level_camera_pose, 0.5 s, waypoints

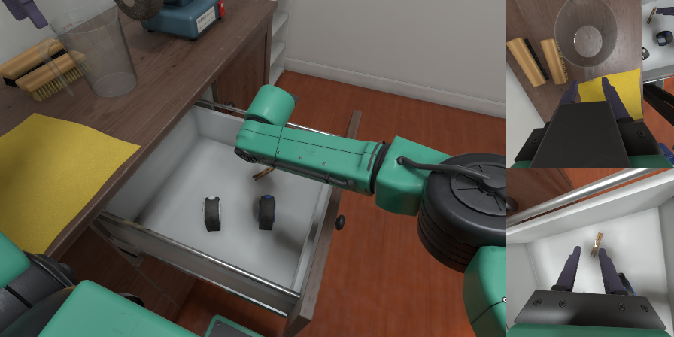R 27 496 431, -1 93 38, 74 26 -62, 35. L -359 178 451, 4 100 7, 85 0 -52, 46. Camera 582, 0 79 62, 100 0 0
R507624358499593538574526438035 L410544363504600507585500448046

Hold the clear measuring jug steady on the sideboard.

R507625358499592539574527439035 L410544363505600507585500447046
